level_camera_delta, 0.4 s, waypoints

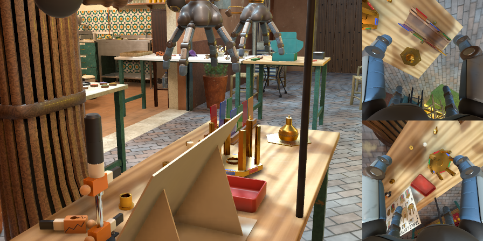R 52 133 1181, 0 100 0, 90 0 -45, 195, tips 0 -110 179, 109 0 179, 0 109 179, -109 0 179. L 289 128 1628, 0 100 -1, -80 0 60, 195, tips 0 110 179, 110 0 179, 0 -110 179, -110 0 179. Base. Camera 474, 0 24 97, 100 2 0

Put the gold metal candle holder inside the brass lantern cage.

R499597500500500500500t500500500i500500500m500500500r500500500 L500597500 B500500500
